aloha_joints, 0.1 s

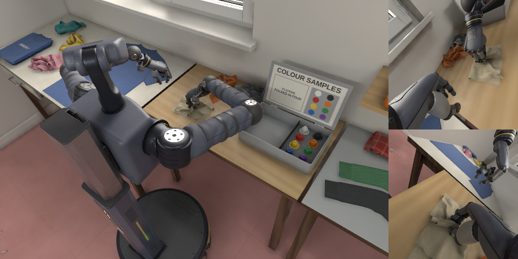R joints 78 19 -97 87 99 -45 -32, 491 67 17, 0 1 -100, -2 100 1, 0, tips 16 44 121, 23 59 125, 5 56 124, -10 42 56, -22 42 51. L joints 58 72 -61 114 82 -54 -1, 499 272 102, 1 -1 -100, -76 65 -2, 9, tips 15 -30 124, 15 -64 125, 6 -44 74, -10 -40 66, -21 -39 59. Torso joints 600. Base. Camera -259 -649 1006, 47 47 -75, 61 -79 -11
[1.010, 1.262, -1.063, 1.994, 1.424, -0.947, -0.019, 0.09, 0.015, -0.030, 0.124, 0.015, -0.064, 0.125, 0.006, -0.044, 0.074, -0.010, -0.040, 0.066, -0.021, -0.039, 0.059, 1.369, 0.337, -1.690, 1.513, 1.720, -0.785, -0.553, 0.00, 0.016, 0.044, 0.121, 0.023, 0.059, 0.125, 0.005, 0.056, 0.124, -0.010, 0.042, 0.056, -0.022, 0.042, 0.051, 0.600, 0.000, 0.000, 0.000]

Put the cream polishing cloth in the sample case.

[1.010, 1.263, -1.063, 1.995, 1.424, -0.947, -0.018, 0.09, 0.015, -0.030, 0.124, 0.015, -0.064, 0.125, 0.006, -0.044, 0.074, -0.010, -0.040, 0.066, -0.021, -0.039, 0.059, 1.383, 0.342, -1.681, 1.525, 1.723, -0.797, -0.541, 0.00, 0.018, 0.062, 0.113, 0.021, 0.045, 0.120, 0.005, 0.046, 0.119, -0.011, 0.042, 0.056, -0.021, 0.041, 0.051, 0.600, 0.000, 0.000, -0.001]
